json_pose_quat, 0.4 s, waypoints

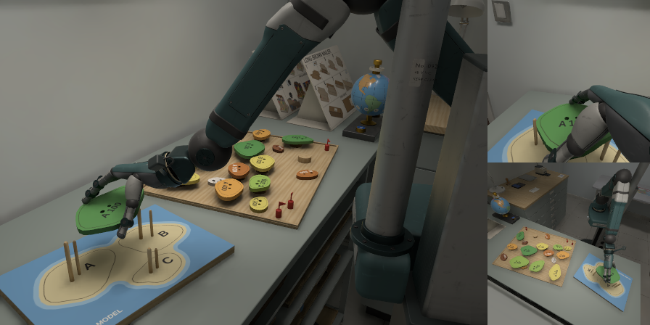R -7 650 130, -45 43 -78, 53 83 16, 96, tips 16 -12 122, 21 106 123, 4 115 122. Base. Camera -614 270 541, 90 18 -40, 21 -98 3
{"arm": {"position": [-0.007, 0.650, 0.130], "rotation": [0.289, -0.238, -0.913, -0.161], "gripper": 0.096, "thumb": [0.016, -0.012, 0.122], "index": [0.021, 0.106, 0.123], "middle": [0.004, 0.115, 0.122]}, "base": [0.000, 0.000, 0.000]}

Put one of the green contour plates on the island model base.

{"arm": {"position": [-0.065, 0.686, 0.132], "rotation": [0.341, -0.222, -0.896, -0.178], "gripper": 0.093, "thumb": [0.014, -0.009, 0.123], "index": [0.020, 0.105, 0.123], "middle": [0.005, 0.105, 0.124]}}
